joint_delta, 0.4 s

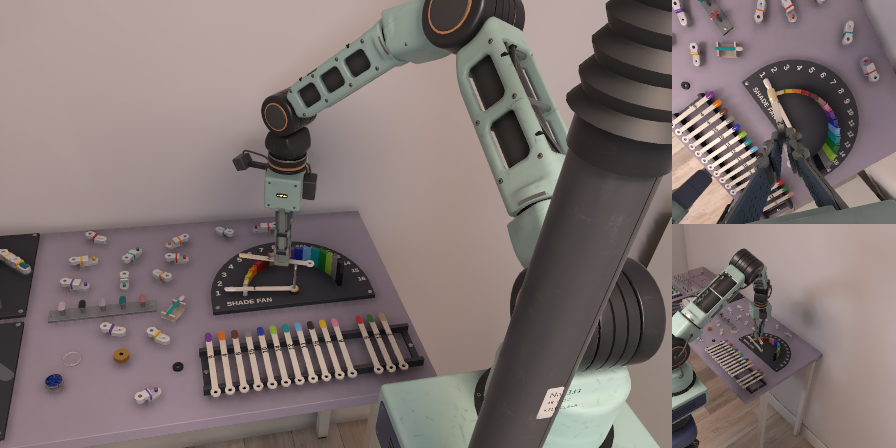R joints 0 55 28 87 -32 47 -31, 560 181 892, -1 0 -100, 94 -33 -1, 9. Torso joints 437. Base. Camera -345 382 1626, 77 -25 -58, -25 -96 9

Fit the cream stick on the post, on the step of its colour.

R475534499438500522495491
